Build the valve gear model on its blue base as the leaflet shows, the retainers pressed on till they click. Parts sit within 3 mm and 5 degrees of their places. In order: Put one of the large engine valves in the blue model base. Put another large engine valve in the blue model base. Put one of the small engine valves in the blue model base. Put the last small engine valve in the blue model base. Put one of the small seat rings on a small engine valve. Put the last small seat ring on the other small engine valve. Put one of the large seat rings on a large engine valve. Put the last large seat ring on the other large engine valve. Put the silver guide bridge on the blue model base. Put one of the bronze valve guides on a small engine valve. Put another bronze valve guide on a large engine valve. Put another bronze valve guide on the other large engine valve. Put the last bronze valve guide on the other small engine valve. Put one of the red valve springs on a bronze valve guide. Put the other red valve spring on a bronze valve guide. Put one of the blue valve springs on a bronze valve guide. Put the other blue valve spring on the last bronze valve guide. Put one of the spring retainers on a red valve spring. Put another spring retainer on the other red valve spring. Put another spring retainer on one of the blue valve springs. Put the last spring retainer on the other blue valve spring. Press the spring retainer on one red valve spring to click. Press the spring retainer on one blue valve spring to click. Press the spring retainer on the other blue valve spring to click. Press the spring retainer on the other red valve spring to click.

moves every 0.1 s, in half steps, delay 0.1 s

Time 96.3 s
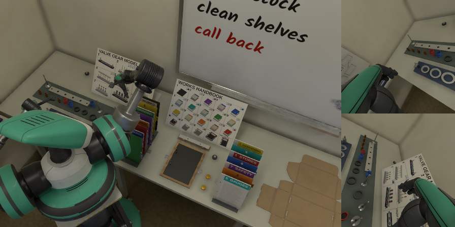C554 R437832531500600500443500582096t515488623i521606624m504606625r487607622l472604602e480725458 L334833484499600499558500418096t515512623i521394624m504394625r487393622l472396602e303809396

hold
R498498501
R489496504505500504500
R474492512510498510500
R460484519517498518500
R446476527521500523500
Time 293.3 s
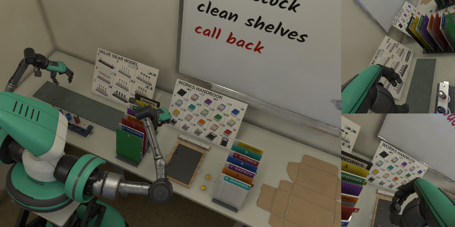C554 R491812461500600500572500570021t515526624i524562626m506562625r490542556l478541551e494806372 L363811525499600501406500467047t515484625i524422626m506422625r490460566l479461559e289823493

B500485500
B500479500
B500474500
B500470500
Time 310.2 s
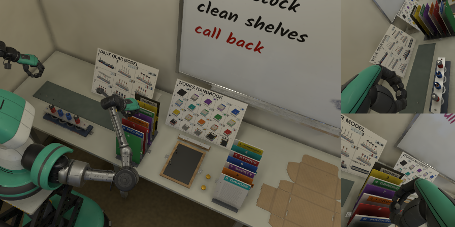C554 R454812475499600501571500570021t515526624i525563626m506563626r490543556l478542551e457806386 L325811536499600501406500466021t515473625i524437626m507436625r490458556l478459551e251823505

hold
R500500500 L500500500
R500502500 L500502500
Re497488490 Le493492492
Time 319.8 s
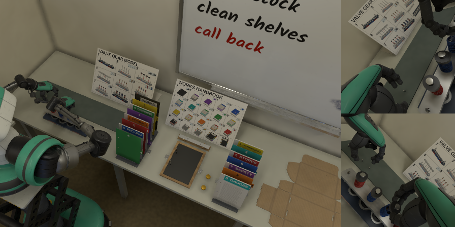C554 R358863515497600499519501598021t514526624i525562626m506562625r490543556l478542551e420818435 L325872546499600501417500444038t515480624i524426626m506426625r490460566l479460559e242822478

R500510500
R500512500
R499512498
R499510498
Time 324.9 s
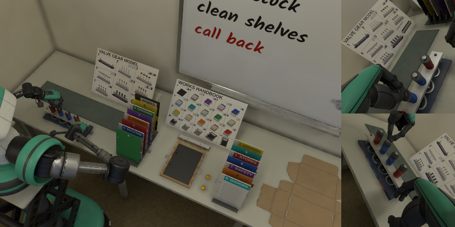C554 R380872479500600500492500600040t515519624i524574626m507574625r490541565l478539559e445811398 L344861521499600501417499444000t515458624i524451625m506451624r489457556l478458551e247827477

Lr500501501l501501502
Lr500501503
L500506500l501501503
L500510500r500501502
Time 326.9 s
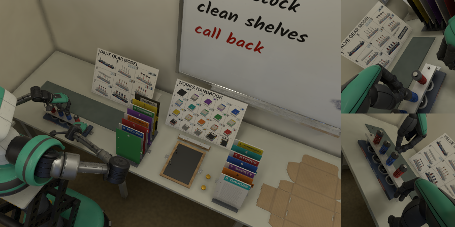C554 R380872479500600500492500600040t515519624i524574626m507574625r490541565l478539559e445811398 L356861515499600501418499443000t515458624i523450625m506451624r490457556l478458551e258832478

Lt501495498i500503499m500502499r500499499l500500499
Lt501498499i500502500m500501500r500500501l501500501
Lr500501502l501501502
L500506500r500502503l501501503
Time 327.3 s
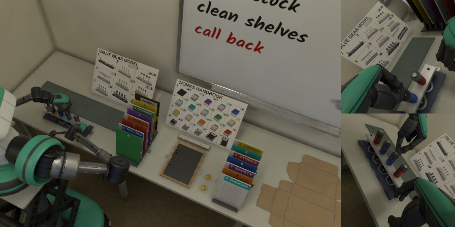C554 R380872479500600500492500600040t515519625i524574626m507574625r490541565l478539559e445811398 L357861515499600501418500443000t515459624i524450625m506451625r490457556l478458551e258833478

L500512500r500501503
L499514498
L499516498l500500501
L499520498
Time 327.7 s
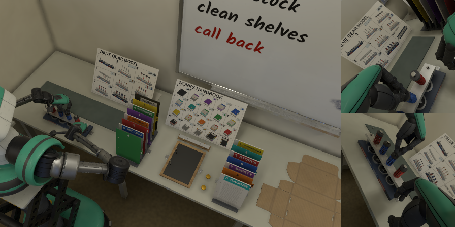C554 R380872479500600500492500600040t515519624i524574626m507574625r490541565l478539559e445811398 L357863515499600501418500443000t515460624i524451625m506452624r490458560l478459554e258833477

L499524498t501492498i499503499m500501500
L497526499t501490497i499504498m500502499r500500498l501500499
Ll501499498
L497514499r500499497
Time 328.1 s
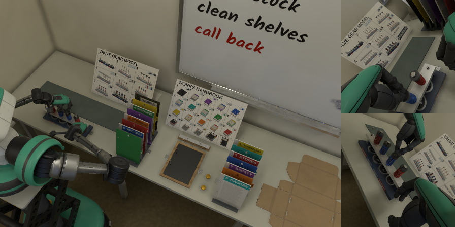C554 R380872478500600501492499600040t515519624i524574626m507574625r490541565l478539559e445811398 L357863515500600502418501443000t515459624i524451625m506452623r490458559l478459554e258833477

L501502497l500499498
L516486491r500499498
L533474485
L547480477m500503499l500500499
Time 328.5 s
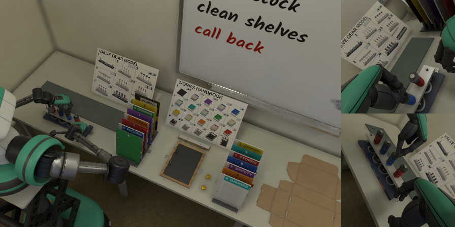C554 R380872479500600500492500600040t515519625i524574626m507574625r490541565l478539559e445811398 L359862514499600501418500443000t515458624i524451625m506451624r490457557l478458552e259833477

L555494475500502500500
L546506480
L527508487
L511506494
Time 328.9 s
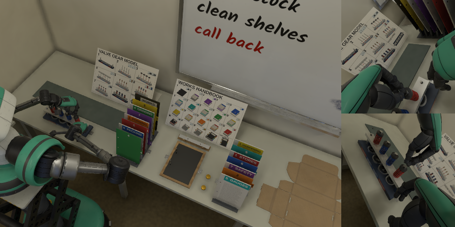C554 R380872479500600500492500600040t515519625i524574626m507574625r490541565l478539559e445811398 L369861509499600501417499444000t515458624i524451625m506451624r490457556l478458551e269835478

hold
Lt500498500i499501500m500501500
Lr500501502l501501502
Lt500498499r500501503
L500504500t500497499l501501503
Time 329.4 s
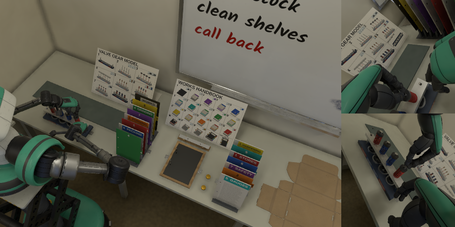C554 R380872479500600500492500600040t515519624i524574626m507574625r490541565l478539559e445811398 L370861509499600501417500444000t515459624i524450626m506451625r490457556l478458551e270836478

L500510500r500501502
L499514498
L499516498t500496499r500500501l500500501
L499520498t500494498i499503499
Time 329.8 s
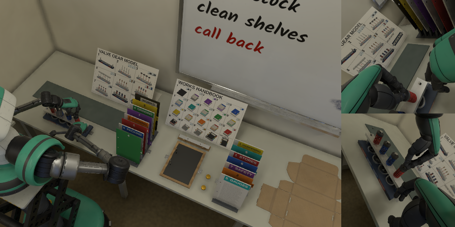C554 R380872479500600500492500600040t515519625i524574626m507574625r490541565l478539559e445811398 L370863509499600501417500444000t515459624i523450626m506452624r490459560l479459554e270836478

L499524498t501490497i499504498m500502499r499499499
L499526498498500501500i499504498r499499498l500499498
L497522499r500499497
L497510499
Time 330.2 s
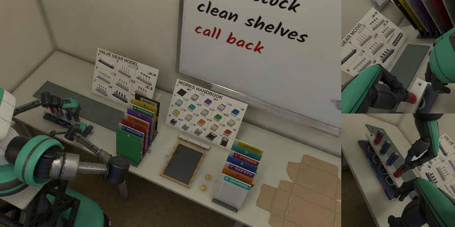C554 R380872478500600500492500600040t515519625i524574626m507574625r490541565l478539559e445811398 L370863509500600502417501444000t515459624i523451625m506452623r490458559l478459554e270836477

L497496499r500499498l500500498
L500482500
L500470500
L499476498r500500499
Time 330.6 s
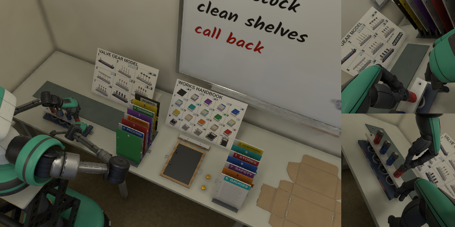C554 R380872479500600500492500600040t515519624i524574626m507574625r490541565l478539559e445811398 L370862509499600501417500444000t515457624i524450625m506451624r490457557l478459551e270836478

hold
hold
hold
L489494501
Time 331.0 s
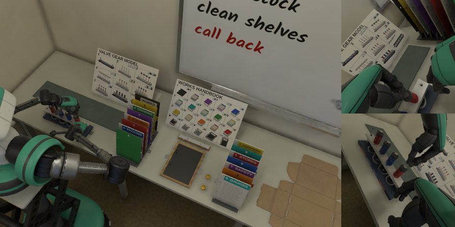C554 R380872479500600500492500600040t515519625i524574626m507574625r490541565l478539559e445811398 L369859509499600501417500444000t515457624i524450625m506451624r490457556l478459551e270836479

L477488499t500502500i500495501m500494501r500501502l501500501
L456478499t500520501i503480502m501478502r500501504l501501503
L438468499t500528501i501473501m501468502r500503507l501502507
L421458502t500529500i501470500m500476500r500502508l500501504
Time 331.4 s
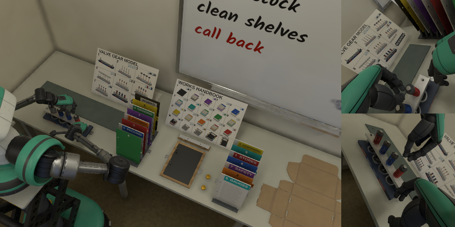C554 R380872479500600500492500600040t515519625i524574626m507574625r490541565l478539559e445811398 L363855509500600501417500444012t515466625i525439627m507438626r490458559l479459553e266835478

L412454502t500519499i498483498m499484499
L418456499i499491499m499493499r500500502l500500502
L429464500i499498499r500500501
L450474500
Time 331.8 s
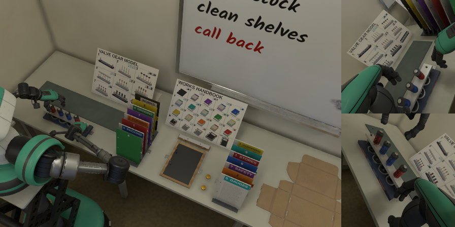C554 R380872479500600500492500600040t515519625i524574626m507574625r490541565l478539559e445811398 L345846509500600501417501444059t515490624i524416626m506416626r490460565l478460557e250829477

L469484501l500500501
L485492501l500500501
hold
hold
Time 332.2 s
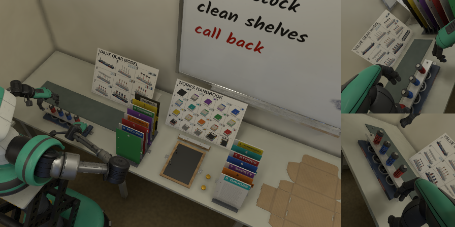C554 R380872479500600500492500600040t515519624i524574626m507574625r490541565l478539559e445811398 L339843509500600501417500444060t515491624i524416625m506416625r490460566l478461559e243825476

hold
hold
hold
hold
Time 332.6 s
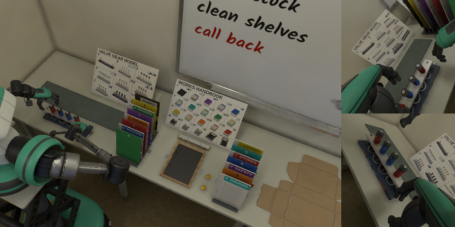C554 R380872479500600500492500600040t515519624i524574626m507574625r490541565l478539559e445811398 L339843509499600501417500444060t515491624i524416625m506416625r490460566l478461559e243825476

hold
hold
hold
hold
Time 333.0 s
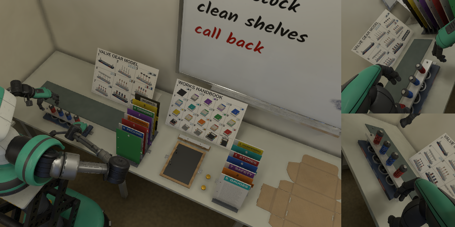C554 R380872479500600500492500600040t515519624i524574626m507574625r490541565l478539559e445811398 L339843509499600501417500444060t515491624i524416625m506416625r490460566l478461559e243825476

done
